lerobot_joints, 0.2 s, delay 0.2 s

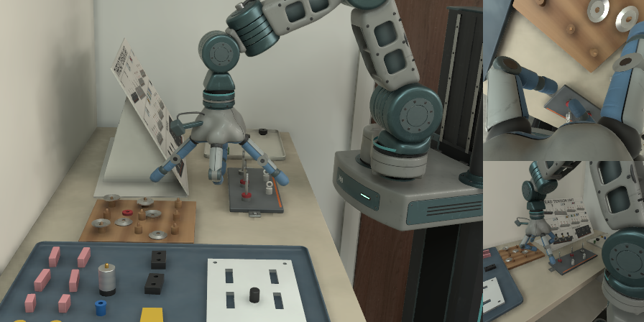R joints -61 72 18 106 -1 58 103, 499 79 66, -3 1 -100, -40 -92 0, 31, tips 0 -25 128, 124 0 138, 0 25 128, -124 0 138. Torso joints 548. Base. Camera 872 1170 504, -34 -89 -32, -94 34 4
{"j1.pos": -61.0, "j2.pos": 71.9, "j3.pos": 18.2, "j4.pos": 105.9, "j5.pos": -0.8, "j6.pos": 57.8, "j7.pos": 103.5, "grip.pos": 20, "thumb_x.pos": 0.0, "thumb_y.pos": -25.4, "thumb_z.pos": 127.6, "index_x.pos": 124.4, "index_y.pos": 0.0, "index_z.pos": 137.7, "middle_x.pos": 0.0, "middle_y.pos": 25.0, "middle_z.pos": 127.8, "ring_x.pos": -124.3, "ring_y.pos": 0.0, "ring_z.pos": 137.8, "t1.pos": 548.5, "forward.pos": 0.0, "left.pos": 0.0, "turn_left.pos": 0.0}

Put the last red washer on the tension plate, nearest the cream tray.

{"j1.pos": -51.0, "j2.pos": 59.8, "j3.pos": 33.5, "j4.pos": 82.4, "j5.pos": -1.1, "j6.pos": 66.4, "j7.pos": 93.7, "grip.pos": 20, "thumb_x.pos": 0.0, "thumb_y.pos": -25.7, "thumb_z.pos": 127.6, "index_x.pos": 124.7, "index_y.pos": 0.0, "index_z.pos": 137.5, "middle_x.pos": 0.0, "middle_y.pos": 24.9, "middle_z.pos": 127.8, "ring_x.pos": -124.2, "ring_y.pos": 0.0, "ring_z.pos": 137.9, "t1.pos": 548.6, "forward.pos": 0.1, "left.pos": 0.0, "turn_left.pos": 0.0}
